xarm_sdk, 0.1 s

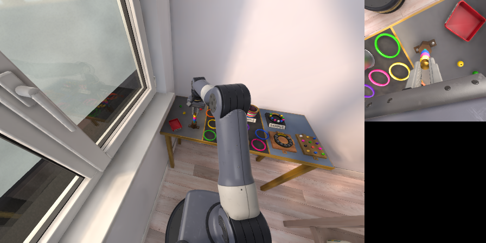R 611 211 149, 0 0 -100, 13 99 0, 18. Camera 18 171 733, 64 14 -75, 22 -98 0
arm.set_servo_cartesian([610.7, 211.0, 148.5, 179.9, 0.1, 172.7])
arm.set_gripper_position(136)

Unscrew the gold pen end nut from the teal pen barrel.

arm.set_servo_cartesian([610.9, 211.0, 147.5, 180.5, -0.5, 199.7])
arm.set_gripper_position(98)
